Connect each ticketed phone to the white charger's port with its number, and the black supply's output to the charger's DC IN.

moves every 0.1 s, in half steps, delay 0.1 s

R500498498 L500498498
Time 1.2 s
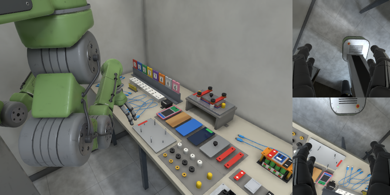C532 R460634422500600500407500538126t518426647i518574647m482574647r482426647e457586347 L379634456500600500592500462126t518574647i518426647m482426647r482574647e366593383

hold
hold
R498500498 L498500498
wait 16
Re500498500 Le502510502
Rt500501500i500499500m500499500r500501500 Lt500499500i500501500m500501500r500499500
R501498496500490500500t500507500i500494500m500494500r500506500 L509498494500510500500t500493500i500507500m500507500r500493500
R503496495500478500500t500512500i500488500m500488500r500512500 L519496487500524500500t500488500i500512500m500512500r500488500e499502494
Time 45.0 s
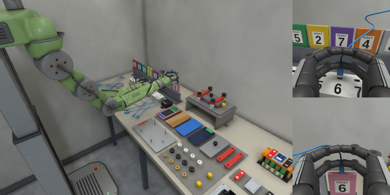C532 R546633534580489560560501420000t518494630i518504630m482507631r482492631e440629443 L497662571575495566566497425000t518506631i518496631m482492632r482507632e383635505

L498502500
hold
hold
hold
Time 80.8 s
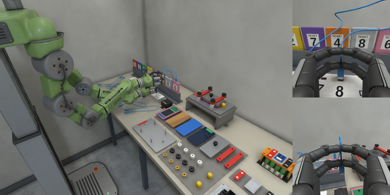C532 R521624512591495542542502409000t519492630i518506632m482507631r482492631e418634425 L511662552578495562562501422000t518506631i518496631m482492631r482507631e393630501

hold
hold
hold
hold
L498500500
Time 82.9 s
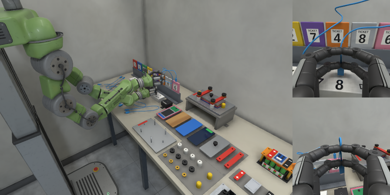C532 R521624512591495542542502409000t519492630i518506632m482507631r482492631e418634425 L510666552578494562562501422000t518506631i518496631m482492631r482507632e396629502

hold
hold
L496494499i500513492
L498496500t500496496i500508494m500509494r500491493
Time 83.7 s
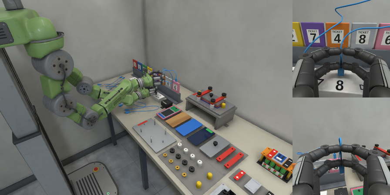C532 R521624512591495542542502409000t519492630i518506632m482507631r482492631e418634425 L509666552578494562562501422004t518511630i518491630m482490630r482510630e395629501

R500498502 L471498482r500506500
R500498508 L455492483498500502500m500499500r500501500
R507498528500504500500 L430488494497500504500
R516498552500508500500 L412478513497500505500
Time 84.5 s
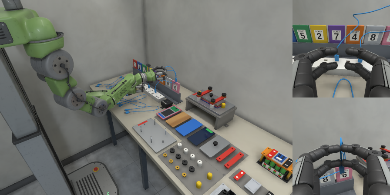C532 R528624532594494534534502406000t519492630i518506632m482507631r482492631e427629442 L482660557579504562562502421014t518515631i518485631m482485631r482515631e364639497

R531510590500512500500i500487491m500488492r500512492 L424474542494500507500
R523514566500508502500t500508495i500486490m500487492r500513492 L448480526
R513518535500504502500 L473488511500498502500
R507516514
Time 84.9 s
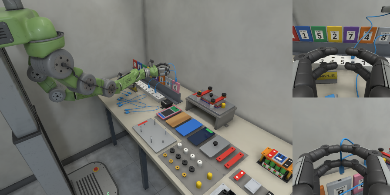C532 R535626549596493526526501404000t519492630i518506632m482507631r482492631e437615465 L468656566579510561561502421014t518515631i518485631m482485631r482515630e351636493

Rt500507496i500488492m500489493r500511493
Rt500504498i500492495m500493496r500508496
Ri500493495m500494496r500506496
hold
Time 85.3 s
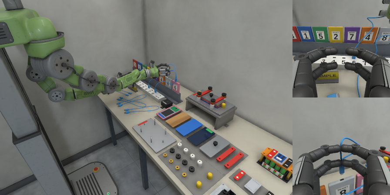C532 R535628550596494526526501403000t519492630i518506632m482507631r482492631e439611468 L468656566578510562562503421014t518515631i518485631m482485631r482515630e351635493

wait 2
R501498496
L501498496
hold
R499498496
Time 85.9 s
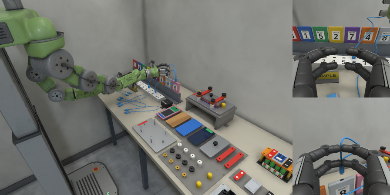C532 R536628550596494526526501404000t519492630i518506632m482507631r482492631e439611468 L468656566578510562562503421014t518515631i518485631m482485631r482515630e351635493

hold
hold
R498502498
R496506497
R495510497500498500500
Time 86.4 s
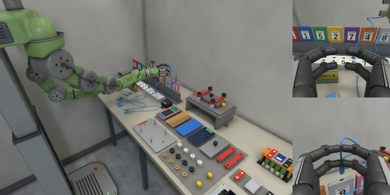C532 R536629550596494526526501404000t519492630i518506632m482507631r482492631e439611468 L468656566578510562562503421014t518515631i518485631m482485631r482515630e351635493

R494514499
R496514497500498498500
R498510498
R499508496
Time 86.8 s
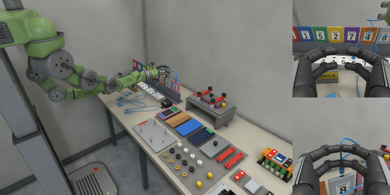C532 R535631550596493527527501404000t519492630i518506632m482507631r482492631e439610469 L468656566578510562562503421014t518515631i518485631m482485631r482515630e351635493

R498504498
hold
Ri500491495m500492496r500508496
R499502496t500505497i500490493m500491495r500509495
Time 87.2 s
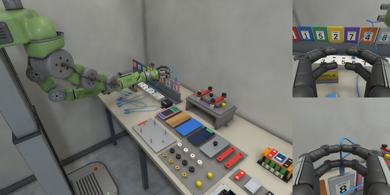C532 R535632550596493527527502404000t519492630i518506632m482507631r482492631e440610470 L468655565578510562562503421014t518515631i518485631m482485631r482515630e351635493

Rt500506496i500489492m500490494r500510494
R499504496t500507496i500487491m500488493r500512493
R497510495502500502500t500508495i500486490m500487492r500513492
R495518495502502502500
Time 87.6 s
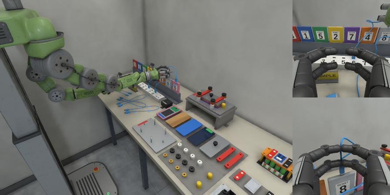C532 R535632550596493527528502404000t519492630i518506632m482507631r482492631e440610470 L468656566578510562562503421014t518515631i518485631m482485631r482515630e351635493

R495526495
R495532493
R495532493500500502500
R497526493
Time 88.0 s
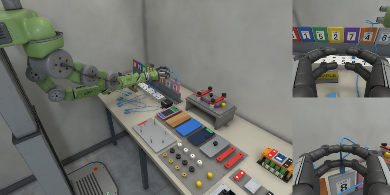C532 R534634550596492526527503404000t519492630i518506631m482508631r482492631e441606472 L468655565578510562562503421014t518515631i518485631m482485631r482515630e351635493

R497524493
R497520493
R497508493
R499496494
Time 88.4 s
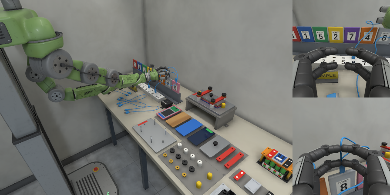C532 R535634550596492526527504404000t519492630i518506631m482508631r482493631e442604474 L468655565578510562562503421014t518515631i518485631m482485631r482515630e351635493

R499494496
hold
hold
hold
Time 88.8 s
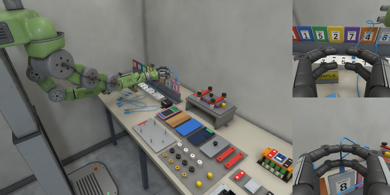C532 R535634550596493526527503404000t519492630i518506631m482507631r482492631e440609470 L468656566578510562562503421014t518515631i518485631m482485631r482515630e351635493

Rt500506497i500489493m500490494r500509494
Rt500503498i500493495m500494496r500506496
R499494496
hold
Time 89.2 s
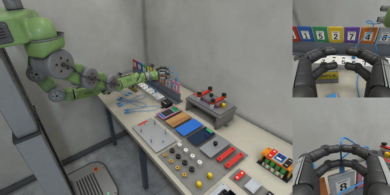C532 R535634550596493526527503404000t519492630i518506632m482507631r482492631e440609470 L468656566578510562562503421014t518515631i518485631m482485631r482515630e351635493

hold
hold
Rt500503499i500494496m500495497r500505497
Rt500499499i500500497m500500498r500500498
Rt500494501i500506499m500505500r500495500
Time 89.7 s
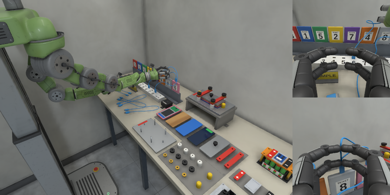C532 R535634550596493526527503404000t519492630i518506632m482508631r482492631e440609470 L468656566578510562562503421014t518515631i518485631m482485631r482515630e351635493

Rt500493501i500508499m500507500r500493500
Ri500508501m500507501r500493501
hold
Ri500502500r500498500
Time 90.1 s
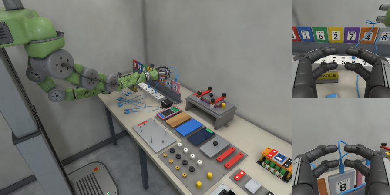C532 R535633550596493526527503404013t519485631i518514631m482514631r482486631e440609470 L468655566578510562562503421014t518515631i518485631m482485631r482515630e351635493

hold
hold
R497498495
R493498494
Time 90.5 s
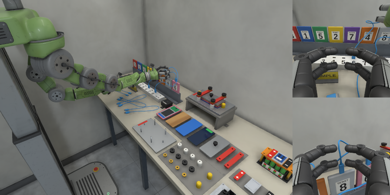C532 R535634550596493526527503404014t519485631i518515631m482515631r482485630e440609470 L468656566578510562562503421014t518515631i518485631m482485631r482515630e351635493

R487498493
R472498486498500502500
R454498476497500504500
R437504457491500515500 L494494489497500504500
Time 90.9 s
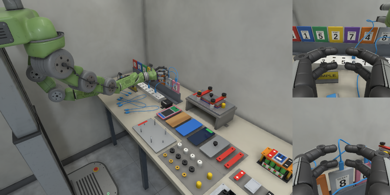C532 R531634548596495526527502404014t519485631i518515631m482515631r482485630e437613467 L468656566578510562562503421014t518515631i518485631m482485631r482515630e351635493

R428508434482502529500 L485486474492498511500
R428516414477500542500 L472476456485496522500
R431522405475500554500e472524445 L466470434479494534500e465436491
R441530400475500562500 L469474420474498548500
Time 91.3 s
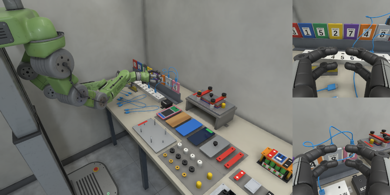C532 R517637535595520526527497404014t519485631i518515631m482515631r482485630e426625450 L464653560575523562563503423014t518515631i518485631m482485631r482515630e347628492

R447538398478500569500 L484488415470504559500
R450548392481500574500 L499504416469510565500
R450546392480502578500e501496476 L511514416466516569500e567460520
R448548392478502577500e510500490 L517520418466520569500e592474521
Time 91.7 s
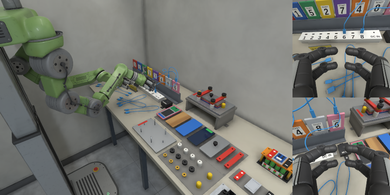C532 R504646513574565521530496405014t519485631i518515631m482515631r482485630e422627437 L460654543559562551557513419014t518515631i518485631m482485631r482515630e347616492

R448548392478504577500e515502495 L518522420464522566500e608482522
R450548392478504577500e519500498 L518524422463524564500e618474522
R453544397479504575500e524498501 L517528424461526562500e620464522
R459538408483504566500 L517536428463524554500
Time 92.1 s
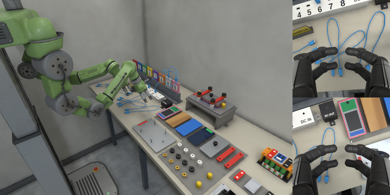C532 R493656492531594509531499405014t519485631i518515631m482515631r482485630e425627433 L462660525529593524536513408014t518515631i518485631m482485631r482515630e366611496

R469530431486504550500 L515552438467520544500
R480520457489504533500 L510560451475516532500
R490510480493504517500 L505554466484512519500
L502538480492506509500
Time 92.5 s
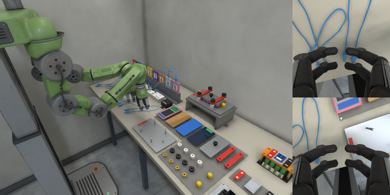C532 R486662480501600501529501404014t519485631i518515631m482515631r482485630e430625431 L464672513502600502521502402014t518515631i518485631m482485631r482515630e385606499

L500520492
R498500498500500500500
R498500498
hold
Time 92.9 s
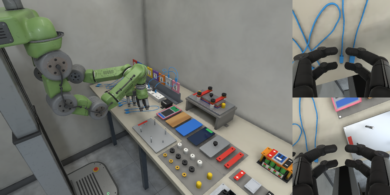C532 R486662479500600501529501404014t519485631i518515631m482515631r482485630e430624431 L465676511500600500519500402014t518515631i518485631m482485631r482515630e388607499

hold
hold
R498500502 L498498502
R498502502 L497498504
Re495456497
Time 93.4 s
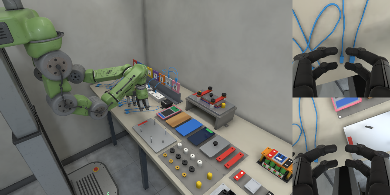C532 R486663479500600500529500404014t519485631i518515631m482515631r482485630e430624431 L465675511500600500519500402014t518515631i518485631m482485631r482515630e388607499

Re495456495
Re495454495
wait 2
L498500498
L501514496
L501530494498502500500
L501542494
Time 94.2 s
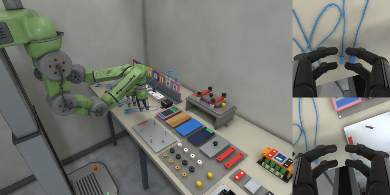C532 R486663479500600500529500404014t519485631i518515631m482515631r482485630e430624431 L465676511500600500519500402014t518515631i518485631m482485631r482515630e389608499

L501546496
L500538498
L498528500
R498498500 L498512500
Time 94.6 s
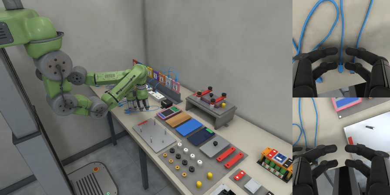C532 R486663479500600500529500404014t519485631i518515631m482515631r482485630e430624431 L465685510500600499519499402014t518515631i518485631m482485631r482515630e390611499

L496504499
hold
hold
Lt500497500i500503500m500503500r500497500
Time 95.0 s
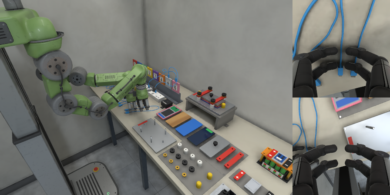C532 R486663479500600500529501404014t519485631i518515631m482515631r482485630e430624431 L465687510500600499519499402014t518515631i518485631m482485631r482515630e390611499

Lt500495500i500505500m500505500r500495500
Li500505500m500505500
Lt500496500i500505500m500505500r500495500
Lt500497500i500505500m500505500r500495500
Lt500496500i500505500m500505500r500495500
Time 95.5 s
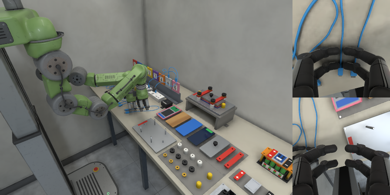C532 R486663479500600500529501404014t519485631i518515631m482515631r482485630e430624431 L465687510500600499519499402004t518510631i518490631m482490631r482511631e390611499

Lt500496500i500504500m500505500r500495500
Lt500496500m500500499r500499500
Lt500499498i500505497m500505497r500496497
Lt500496496i500510494m500510494r500491494
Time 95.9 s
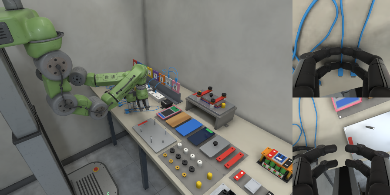C532 R486663479500600500529500404014t519485631i518515631m482515631r482485630e430624431 L465687510500600499519499402000t518507631i518494632m482492632r482508632e390611499

Lt500493495i500514491m500514492r500486492
Lt500491494m500515491r500486491
hold
hold
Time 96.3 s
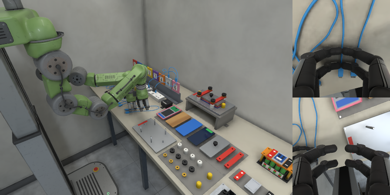C532 R486663479500600500529500404014t519485631i518515631m482515631r482485630e430624431 L465687510500600499519499402000t518507631i518495631m482493631r482508631e390611499

hold
hold
L498498500
L498490500
L498480500
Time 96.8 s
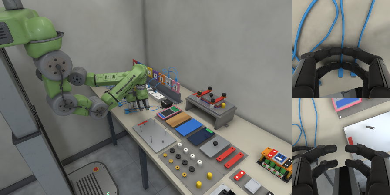C532 R486663479500600500529500404014t519485631i518515631m482515631r482485630e430624431 L465687510500600499519499402000t518507631i518495631m482493631r482508631e390611499

L498462502
R495500503 L493450507
R487506514e497496505 L482444521e498490502
R474514529 L467450540
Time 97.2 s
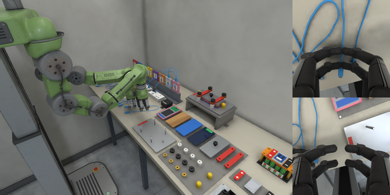C532 R486663480500600500529501404014t519485631i518515631m482515631r482485630e430624431 L465680511500600499519499402000t518507631i518495631m482493631r482508631e389609499

R454526554500498500500 L450464563e465486513
R440536576500496500500 L437480579e458482516
R431540588500496500500 L432488584502494500500
R434540585500496500500 L438490577502490502500
